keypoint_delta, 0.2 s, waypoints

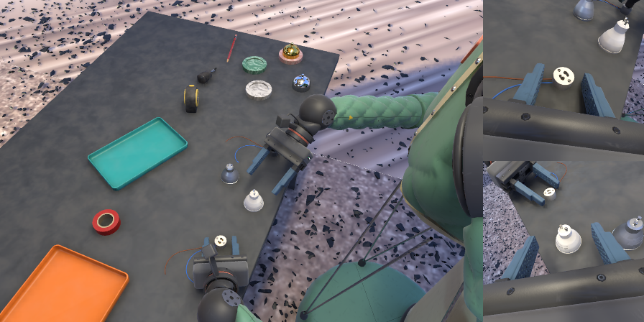R 58 744 558, -62 52 -59, -69 0 72, 74. L -45 801 416, -6 43 90, 100 0 6, 52. Camera 816, 0 77 64, 100 0 0

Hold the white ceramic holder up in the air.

L500500500
